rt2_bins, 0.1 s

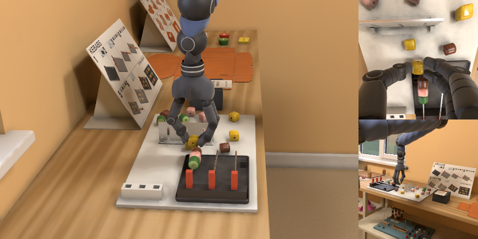R 644 95 74, 1 1 -100, -98 -21 -1, 22, tips 0 -24 176, 15 20 178, -15 21 178. Base. Camera 147 1182 651, 41 -82 -40, -90 -43 -4

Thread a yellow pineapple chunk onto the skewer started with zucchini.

0 125 130 125 128 127 133 243 128 128 128 128 128 128 128 128 128 128 128 128
